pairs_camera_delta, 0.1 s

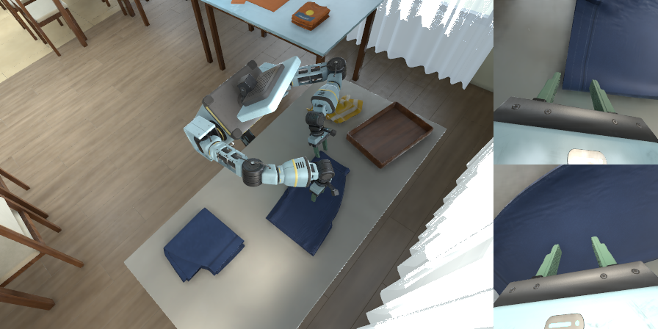R 344 147 1472, 4 59 80, -68 60 -41, 58. L 394 -68 1598, 30 75 59, -71 59 -39, 56. Base. Camera 1404, -11 -53 -84

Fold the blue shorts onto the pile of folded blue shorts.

R: position x=+2 y=-3 z=+3 rotation rx=+0.2 ry=+0.1 rz=+0.9 | L: position x=-1 y=-1 z=+2 rotation rx=-0.4 ry=-0.5 rz=-0.9
